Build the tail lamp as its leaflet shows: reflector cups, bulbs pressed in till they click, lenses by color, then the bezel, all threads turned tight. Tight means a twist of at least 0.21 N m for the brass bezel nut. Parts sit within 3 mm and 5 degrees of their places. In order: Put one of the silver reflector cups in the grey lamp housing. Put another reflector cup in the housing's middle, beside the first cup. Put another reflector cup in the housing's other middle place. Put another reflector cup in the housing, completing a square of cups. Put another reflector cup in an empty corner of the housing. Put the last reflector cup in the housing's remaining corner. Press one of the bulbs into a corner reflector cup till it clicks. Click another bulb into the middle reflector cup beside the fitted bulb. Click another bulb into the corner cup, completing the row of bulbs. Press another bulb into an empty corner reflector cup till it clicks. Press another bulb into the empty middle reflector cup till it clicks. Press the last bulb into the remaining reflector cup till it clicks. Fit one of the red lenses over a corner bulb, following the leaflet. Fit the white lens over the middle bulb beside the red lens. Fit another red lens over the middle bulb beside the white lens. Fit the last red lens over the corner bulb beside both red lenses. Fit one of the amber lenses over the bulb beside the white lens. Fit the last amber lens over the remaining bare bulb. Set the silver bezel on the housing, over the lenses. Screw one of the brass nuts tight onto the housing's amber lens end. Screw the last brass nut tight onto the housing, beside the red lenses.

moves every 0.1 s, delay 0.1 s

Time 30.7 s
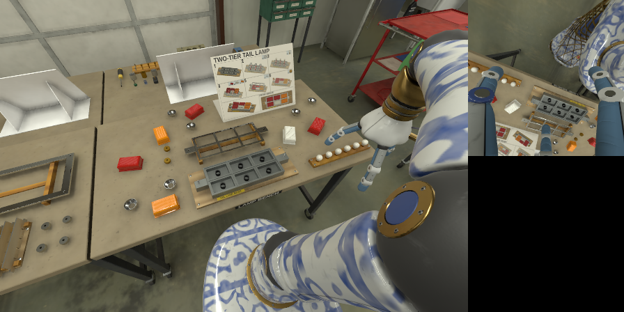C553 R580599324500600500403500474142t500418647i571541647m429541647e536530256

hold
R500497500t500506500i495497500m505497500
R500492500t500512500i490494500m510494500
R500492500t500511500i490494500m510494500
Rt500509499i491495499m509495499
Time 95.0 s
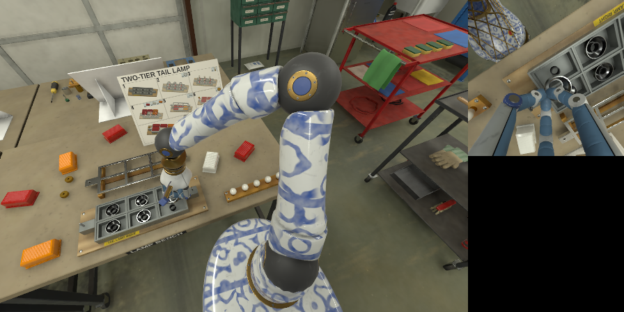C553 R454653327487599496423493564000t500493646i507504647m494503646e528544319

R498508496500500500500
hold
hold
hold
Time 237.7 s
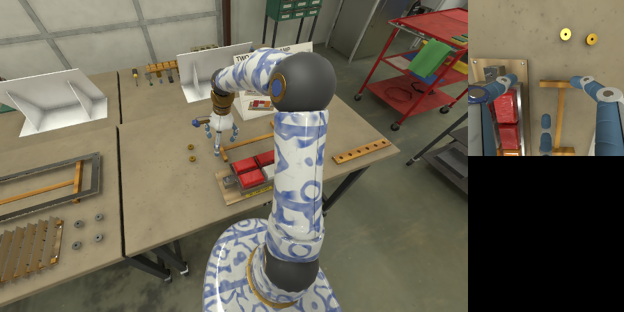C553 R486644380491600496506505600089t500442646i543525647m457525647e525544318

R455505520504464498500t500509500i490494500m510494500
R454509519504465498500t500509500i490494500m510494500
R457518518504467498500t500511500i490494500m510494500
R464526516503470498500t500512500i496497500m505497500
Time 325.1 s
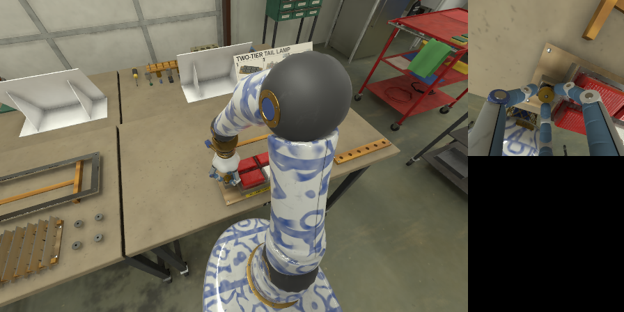C553 R495656346500600500594500535032t500476646i521512647m479511646e520534296

R500500500500440500500
R500500500500440500500
R500500500500440500500
R500500500500443500500m500501500
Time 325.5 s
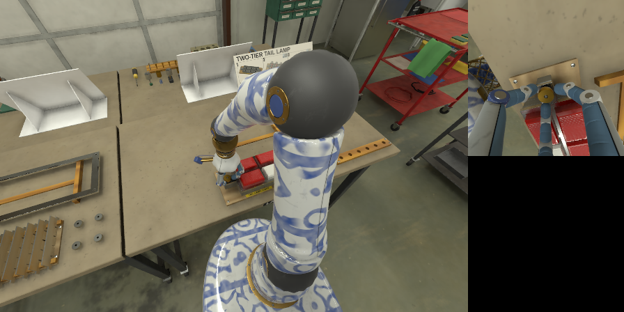C553 R495656346500600500534500594032t500476646i521512647m479511646e522534297

R500500500500454500500
R500501500500468500500t500502500i497499499m502500500
R500501500500481500500t500504500i495498499m503498500
R500500500500492500500t500504500i495498500
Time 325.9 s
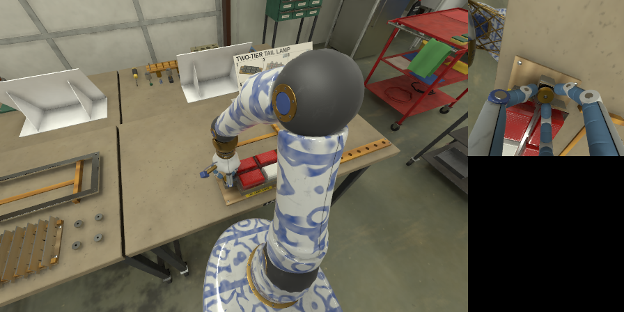C553 R495656346500600500474500597030t500477646i520511647m480512646e524534298

R500499500500500500500t500504500i496498500m503498500
R500499500500507500500t500499500i496498500m503498500
R500500500500520500500t500509496i489493494m511494495
R500500500500531500500t500519490i478487485m522487486
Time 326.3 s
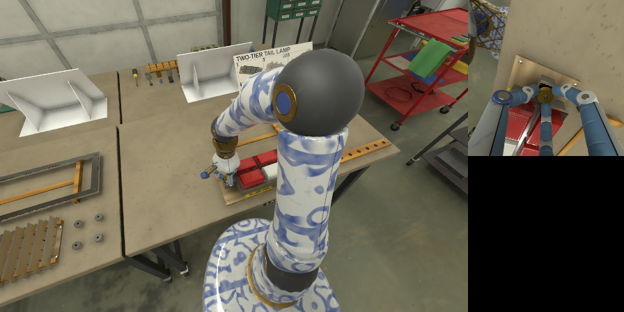C553 R495656346500600500478500597025t500479647i517509647m482511647e524534298

R500500500500536500500t500526485i469484476m530481477
R501499500500537500500t500519490i475490484m522482484
R501499500500536500500t500516492i477495488m517481487
R501499500500536500500t500517491i475496486m517478486
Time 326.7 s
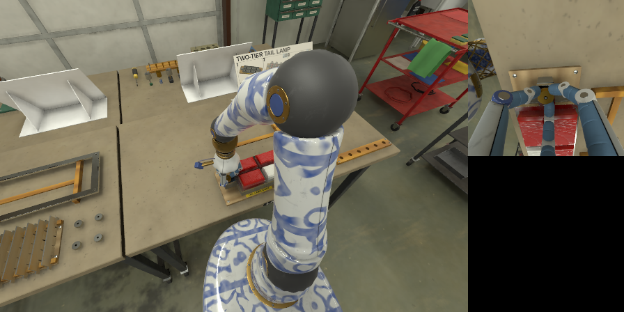C553 R495657346500600500528500596021t500482645i517504645m487515645e522534298

R501499500500537500500t500520490i471495484m519476483
R501499500500535500500t500522488i468494481m522474480
R501499499500522500500t500523487i467493480m524474479
R501499499500509500500m524474479
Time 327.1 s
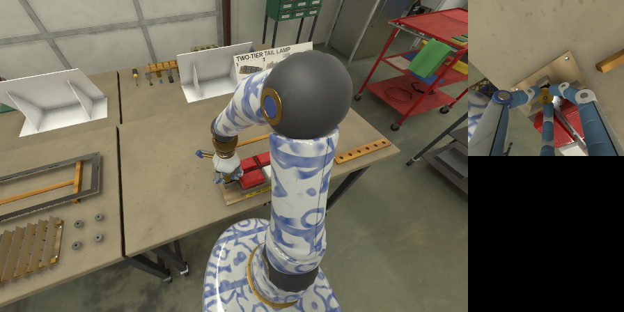C553 R495657347500600500571500571020t500482645i516504645m486513645e521534297

Ri468494480m523473479
hold
R501499499500500500500i467495480
R501499498500503500500m523472478
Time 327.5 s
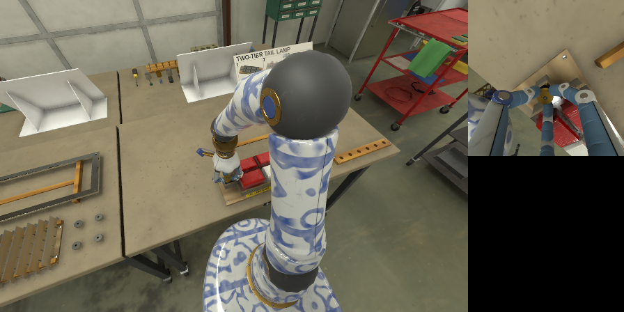C553 R495657347500600500573500568020t500482645i516505645m485513645e520534297

R501499498500507500500
R501499498500510500500
R501499498500510500500
R500499498499510500500i477484482
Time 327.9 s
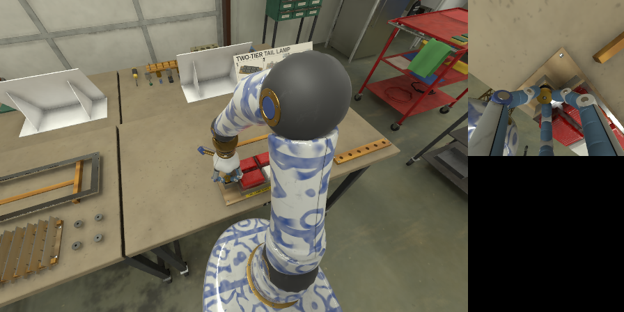C553 R495656347500600501580500560021t500481645i509514644m483511646e520534297

R500499497499510500500
R500499497500510500500i479482483
R500499497500510500500
R500499497500510500500
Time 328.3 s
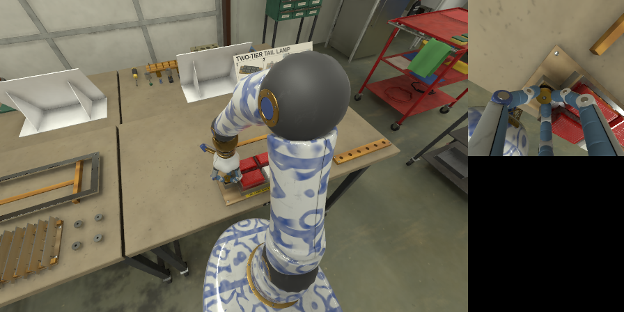C553 R495656347500600501588500548020t500481646i509513644m483510646e520534297

R499499497499510500500t500525486i480483484m526475477
R499499497499510500500
R499500497499510500500
R499499497500510500500i481482484
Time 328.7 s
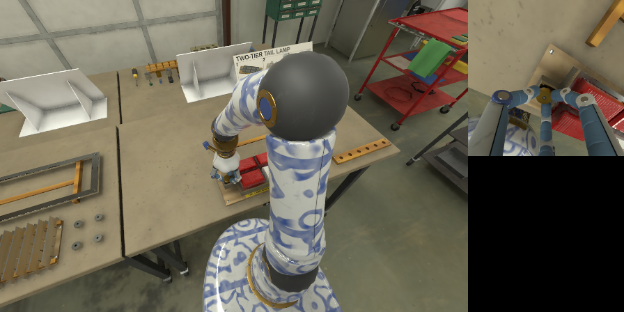C553 R495656347500600500594500535020t500481646i509512644m483510646e519534296

R499499497500510500500
R499499497500510500500
R499499497499510500500i481482485
R498499498499510500500
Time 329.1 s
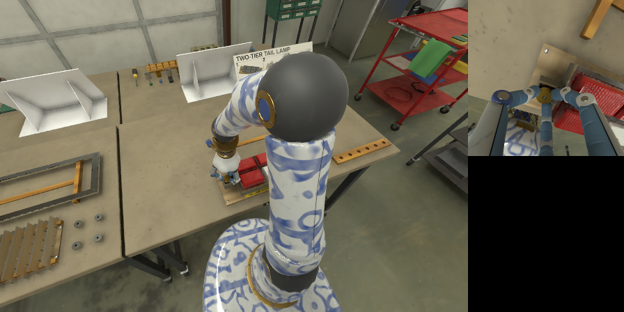C553 R495656347500600501598500521020t500481646i511511644m484511646e519534296

R498499498500510500500
R498499498500510500500
R498499498500510500500t500527484i479482483
R499500499500510500500t500526485i476480482m527482479
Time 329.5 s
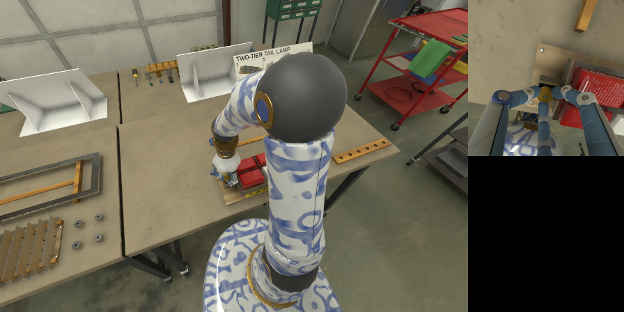C553 R495656346500600500600500506021t500481646i514511645m482505645e518534296

R499500500500510500500
R498500500500510500500
R498500500500510500500t499525486m527482480
R498500500500510501500t499526485i475481481m527482480
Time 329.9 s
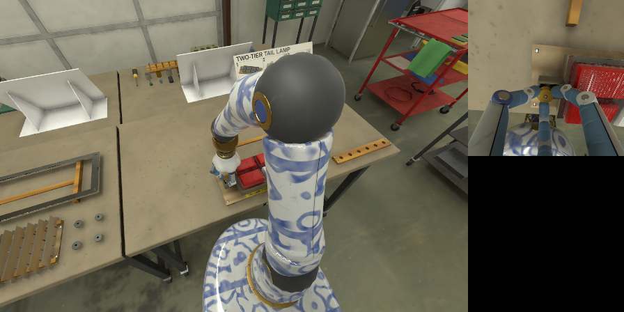C553 R495656346501600500600499492021t500481646i515510646m483506644e518534296

R499500500500510501500e503500501
R499500500500510500500
R498500501500510500500t499525485i474481480m526482480
R498500501500510500500
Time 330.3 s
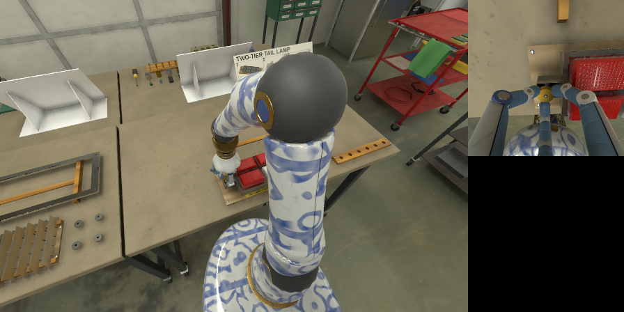C553 R495656346501600500597500477021t500481646i516508646m484507644e518534296

R499500501500510501500
R499500501500510501500
R499500501500510500500i471484480m524480481
R499500502500510500500
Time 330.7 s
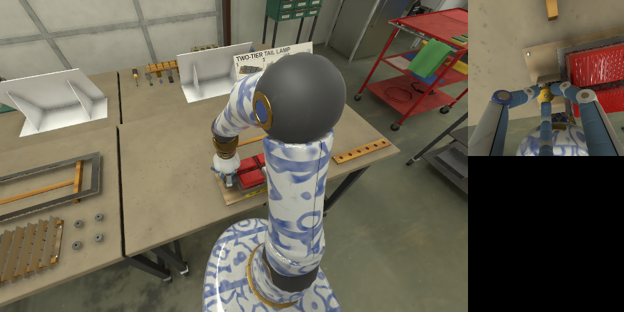C553 R495656346500600500593500463021t500481645i519506646m485509644e518534296

R499500502500510500500i469486479m523480481
R501500502500510500500t500524487i467486478m523488485
R501503501500510500500t500516491m528492482
R501504500500510500500
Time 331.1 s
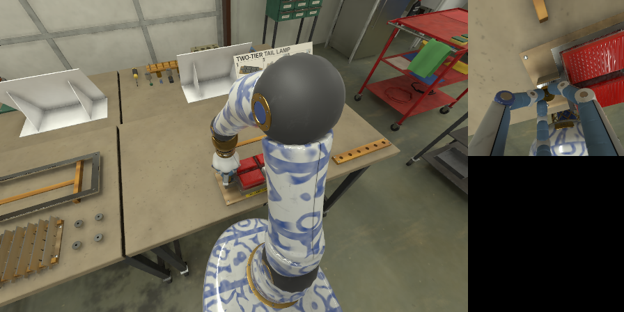C553 R495655347500600500587500450014t500489642i518502645m483502644e518534295

R501504500500510500500
R502504500500510500500
R502504500500509500500
R502504500499509500500
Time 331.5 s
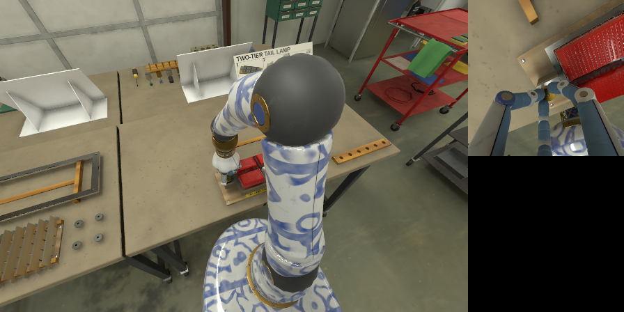C553 R495655347499600501578501438014t500489642i519500645m485504644e518533295

R502504500499510499500
R502504500500510499500
R502504500500509500500
R503504500499506500500
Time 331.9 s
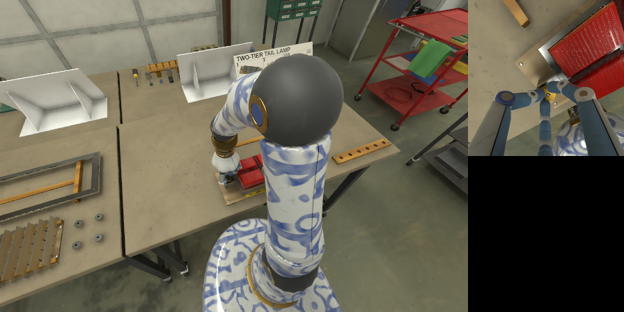C553 R495655347500600501569501428014t500489642i520499645m486506644e517533295

hold
hold
hold
R501500500500500500500
hold
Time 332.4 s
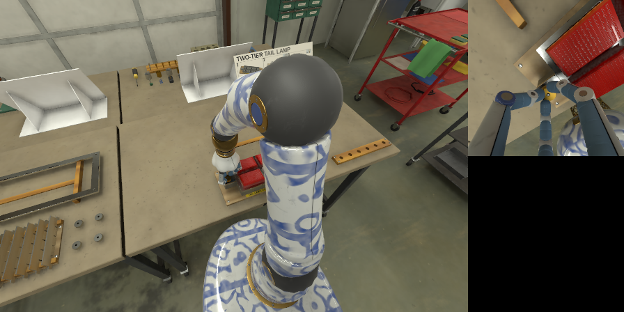C553 R495655347499600500566501425014t500489642i519499644m486507644e517533295

hold
R501500500
R500500500500500500500
hold
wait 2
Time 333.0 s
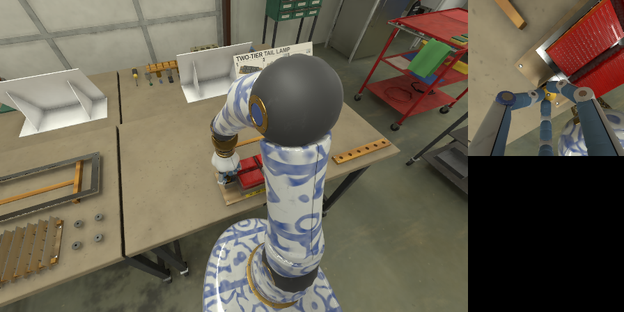C553 R494655347499600500566501425014t500490642i519498644m486508644e517533295

Rt500514492i470490480
R502502499t500506496i478495487m517491489
R503503499500499499500t500492502i494504497m501500498
Rt500483504i507513502m490506502
Rt500481505i510516503m488508503
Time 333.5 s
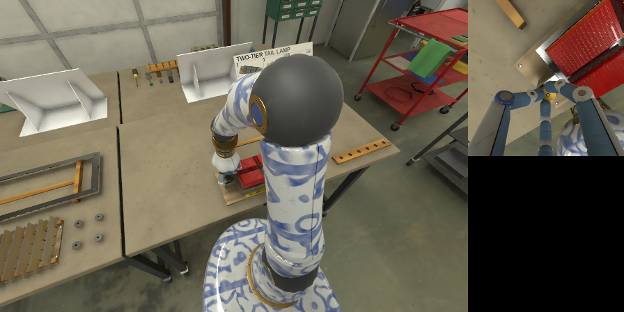C553 R495655346500600501566501425016t500488642i519496643m485507644e517533295

Rt500483505i511515504m488509504
R500501500t500495501i504512502m494504501
Ri499505501m499501500
Rt500502500i497501500
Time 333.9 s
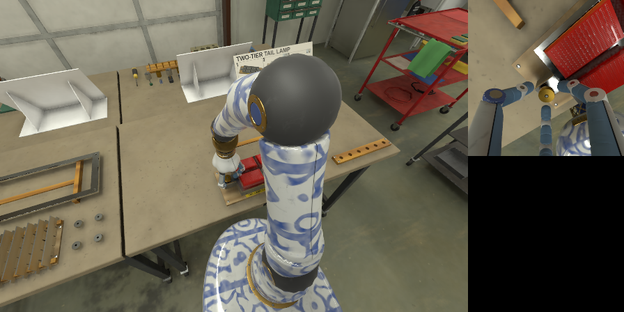C553 R495656346500600500566500425045t500469647i527514647m474515647e517534295

Rt500502500m501499500
R500499500t500501500i498500500m501499500
Ri499500500
R500499500
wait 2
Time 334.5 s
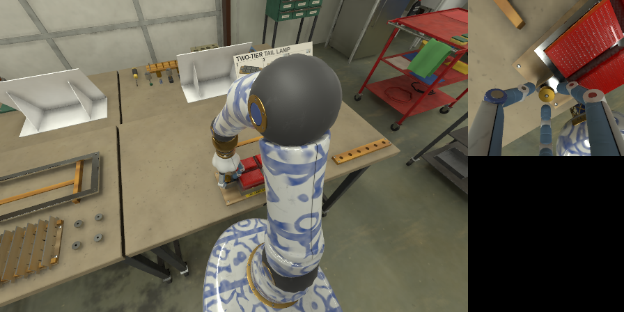C553 R495656346500600500566500425041t500471647i524515647m475514647e517534295

hold
R500501500500501500500t500504500i497498500m503498500
R500502500t500504499i496497499m505498499
R501501500500499500500t500512496i485491494m515492494
R501499500500493500500t500502499i498499499m502499499
R500499500500476500500t500508497i490494496m509494496
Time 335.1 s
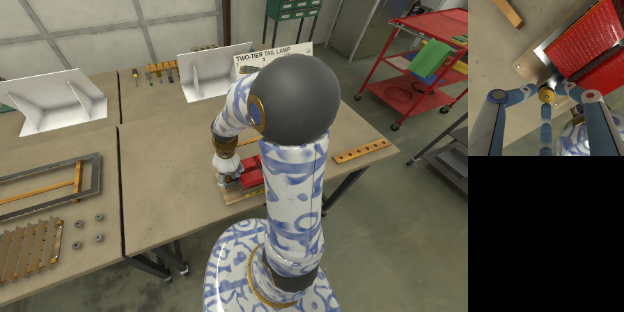C553 R495656346500600500566500425029t500477645i519511645m481511645e517534295

R500499500500458500500t500496502i504503502m496502502
R500500500500449500500i505502502m495503503
R500500500500447500500t500494503i506502503m494505504
R500500500500446500500t500498501i503501501m497502501
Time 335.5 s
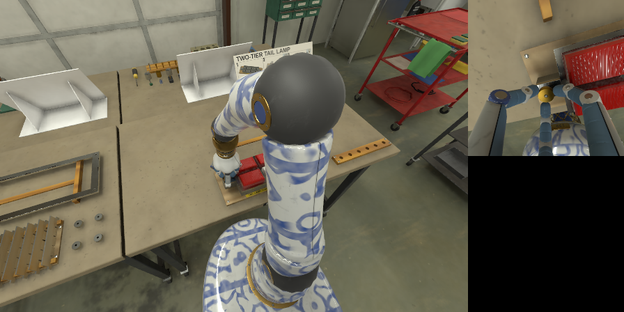C553 R495656346500600500594500467030t500477646i520512646m480511646e518534296

R500500500500447500500i500500501m500500499
R500500500500448500500i499500499m501499499
R500500501500448500500
R500499500500447500500
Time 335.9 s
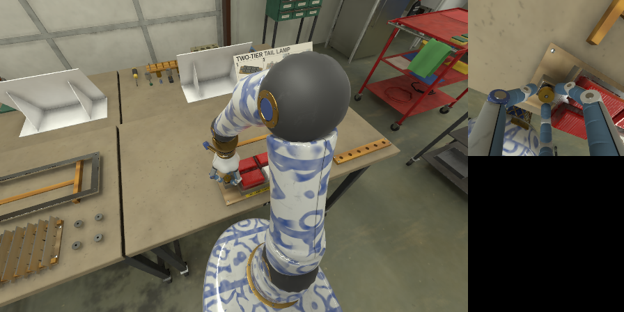C553 R495656346500600500590500543034t500475647i522513647m478512647e520534296

R500500500500448500500
R500501500500457500500
R500501500500470500500t500504500i498499500m503499500
R500501500500482500500t500506500i496498500m505498500
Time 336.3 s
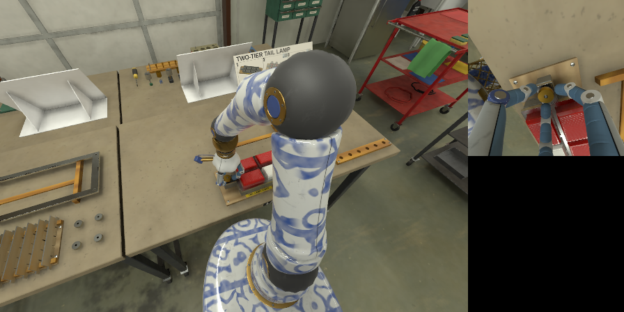C553 R495656346500600500540500592034t500475647i521513646m478512647e522534297

R501500500500492500500t500506500
R500500500500500500500t500506500i496497500m504497500
R500500500500505500500t500501499i496497500m504497500
R500500500500505500500t500503499i500499500m501499499
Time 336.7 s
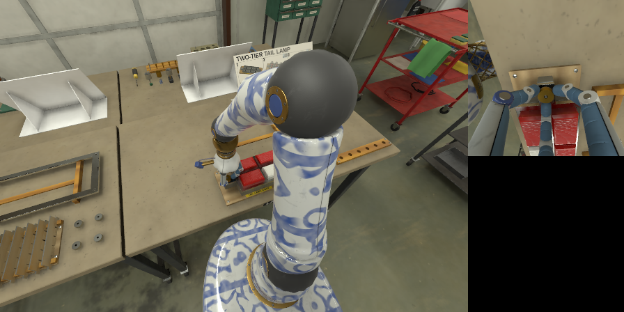C553 R495656346500600500525500597025t500480648i518511647m482511647e522534298

Rt500512495i489493494m513492493
Rt500521490i478488487m523486486
Rt500519490i479489487m521486486
R500499501500501500500t500521489i476487485m524484484
R500499501500504500500t500523488i474486483m526483482
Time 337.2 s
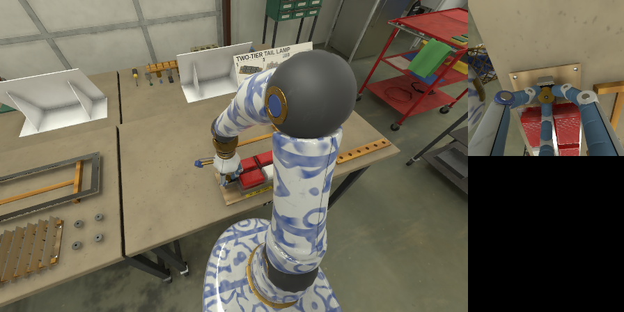C553 R495657346500600500529500596021t500482647i517509646m484511646e522534298

R500499501500508500500t500524486i472485481m527482480
R500499501500510500500i472486481
R500499501500511500500t500524487m526481481
R499499501500511500500i471488481m525480481
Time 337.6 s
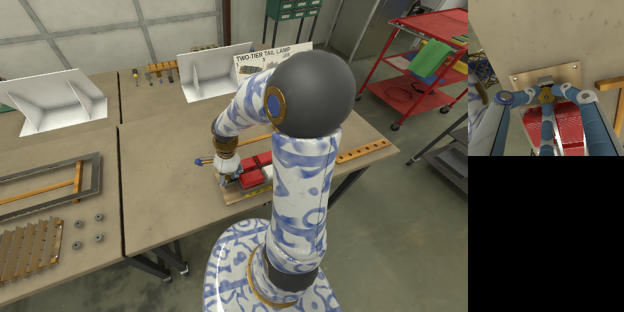C553 R495657346500600500538500593021t500482647i517508646m485511646e522534298

R500499501500510500500
R500499500500510500500
R500499500501511500500i471491482m524477481
R500499500501511500500
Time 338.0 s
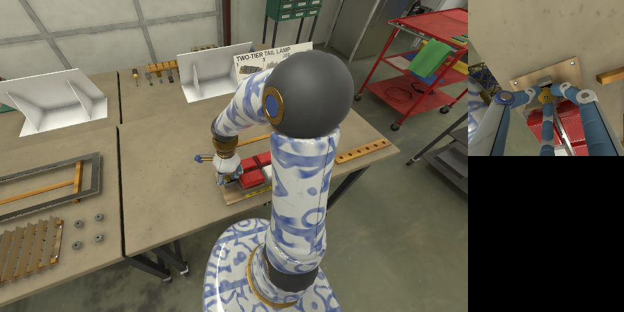C553 R495657346500600499551500586021t500482647i517506645m486513646e521534298

R501499500500510500500i470493483m523475481
R501499500500510500500
R501499500500510500500t500523487i470495483m521474481
R501499500500508500500
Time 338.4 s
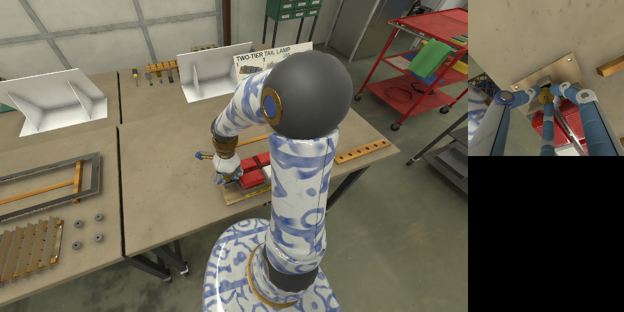C553 R495657346500600500563500578021t500482647i517506645m486514646e521534297

R500499500500506500500i469496483m521473481
R500499500500504500500
R500499500500504500500i472490482m525480481
R500500500500500500500
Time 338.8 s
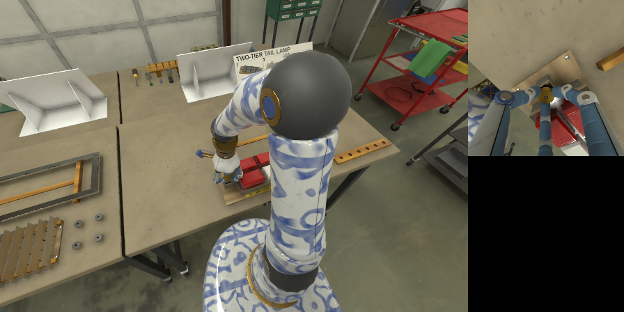C553 R495657346500600500569500572021t500482647i515511646m483508646e520534297

hold
hold
hold
hold
R500500500500504500500i473488482m526481481
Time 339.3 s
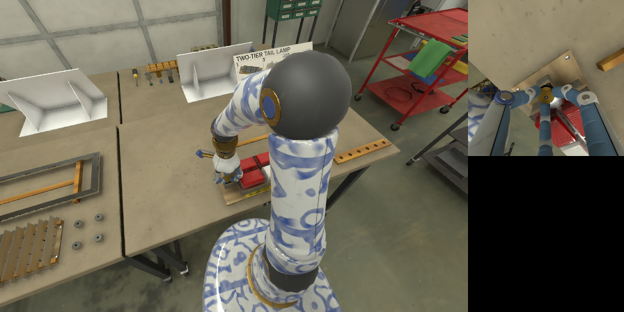C553 R495657346500600500568500573021t500482647i515511646m483508646e520534297

R500500500500508500500
R500500500500510500500
R500500500500510500500
R500500500500510500500
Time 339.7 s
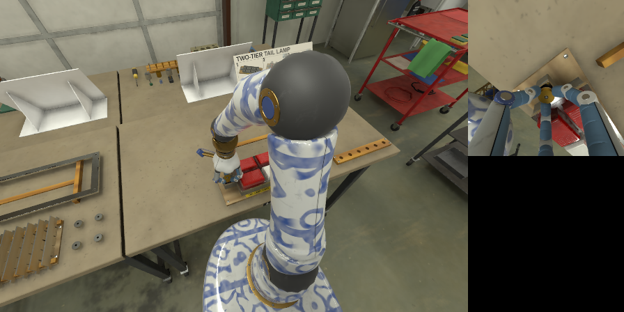C553 R495657346500600500574500567021t500482647i516510646m484509646e520534297

R500500500500510500500
R500500500500507500500
R500500500500497500500i470491481m524478480
hold
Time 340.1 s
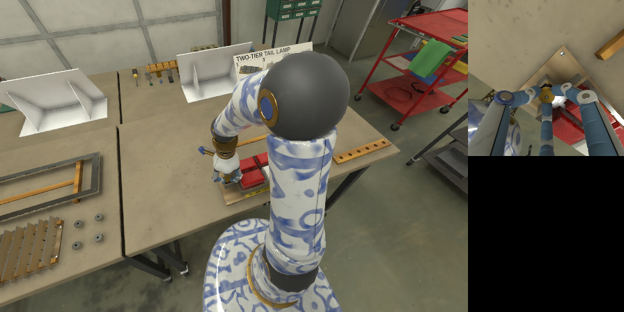C553 R495657346500600500581500558021t500482646i517508646m485511646e520534297

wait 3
Rt500512494i484494492m513489492
Rt500501500i499500500m501500500
R500499500t500499500i501500500m499500500
Rt500498500i501501500m499500500
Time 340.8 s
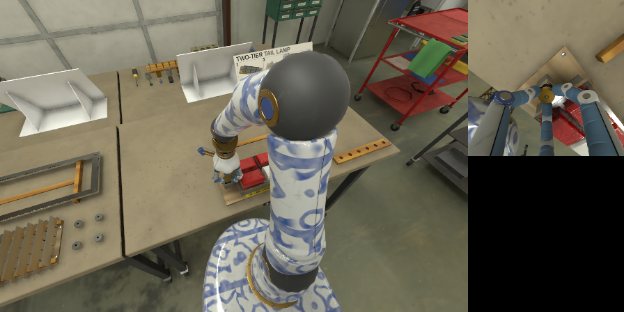C553 R495657346500600500578500562023t500481647i518509646m484512647e520534297

Rt500498499m498500499
Rt500498499i501502499m498500499
Rt500494500i504504500m495501500
Rt500495500i505504500m495501500
Ri503502500
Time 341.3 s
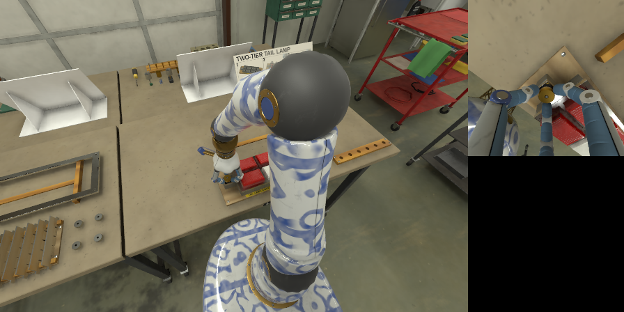C553 R495656346500600500579500562030t500477646i520511646m481512646e520534297

Ri500500501
hold
hold
R500499500
R500498500
